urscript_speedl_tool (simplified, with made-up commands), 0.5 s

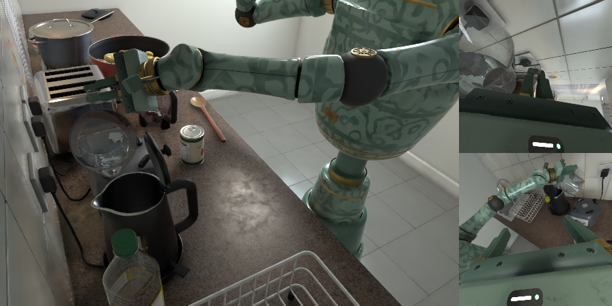R 67 145 918, -16 43 -89, -92 27 29, 110. L -250 317 584, -94 34 9, -24 -80 55, 10. Camera 1588, 4 61 79, 100 -6 0

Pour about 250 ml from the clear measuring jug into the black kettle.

right: speedl(in_tool([0.000, 0.000, 0.000, 0.00, 0.00, 0.00]), a=5)
right: rq_move(0)
left: speedl(in_tool([0.029, -0.013, -0.024, -0.12, -0.03, -0.20]), a=5)
left: rq_move(254)
